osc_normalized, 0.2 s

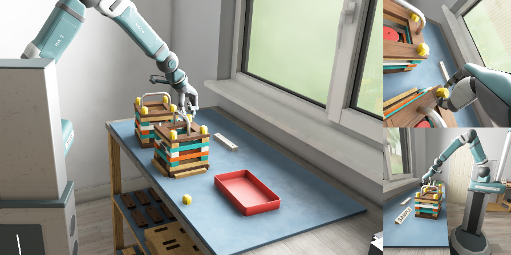R 326 -486 176, -22 -8 -97, 72 -69 -11, 15, tips 15 25 124, 16 66 124, 6 43 71. Base. Camera -1079 -396 714, 92 -7 -38, -6 -100 3

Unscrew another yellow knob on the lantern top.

[-0.009, -0.006, 0.001, 0.188, -0.290, -0.598, 0.71, 0.000, 0.000, 0.000, 0.001, -0.007, 0.004, 0.000, 0.000, 0.012, 0.000, 0.000, 0.000]
